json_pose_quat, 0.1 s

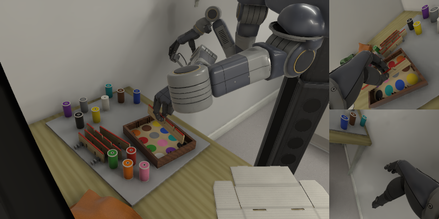R 324 -316 112, 0 0 -100, 100 0 0, 96, tips 15 -12 123, 21 106 124, 4 106 125, -13 107 122, -28 104 102. L 402 146 93, 13 6 -99, -76 -64 -13, 0, tips 15 -40 124, 23 -54 125, 6 -53 125, -10 -42 56, -22 -42 51. Base. Camera 384 872 627, 1 -82 -57, -100 -5 5
{"right": {"position": [0.324, -0.316, 0.112], "rotation": [0.001, -0.707, -0.707, 0.001], "gripper": 0.096, "thumb": [0.015, -0.012, 0.123], "index": [0.021, 0.106, 0.124], "middle": [0.004, 0.106, 0.125], "ring": [-0.013, 0.107, 0.122], "little": [-0.028, 0.104, 0.102]}, "left": {"position": [0.402, 0.146, 0.093], "rotation": [0.052, -0.904, 0.421, -0.046], "gripper": 0.000, "thumb": [0.015, -0.040, 0.124], "index": [0.023, -0.054, 0.125], "middle": [0.006, -0.053, 0.125], "ring": [-0.010, -0.042, 0.056], "little": [-0.022, -0.042, 0.051]}, "base": [0.000, 0.000, 0.000]}

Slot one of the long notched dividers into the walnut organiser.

{"left": {"rotation": [0.056, -0.900, 0.431, -0.034], "thumb": [0.017, -0.059, 0.116], "index": [0.022, -0.045, 0.121], "middle": [0.006, -0.044, 0.120], "ring": [-0.011, -0.042, 0.056], "little": [-0.021, -0.042, 0.051]}}
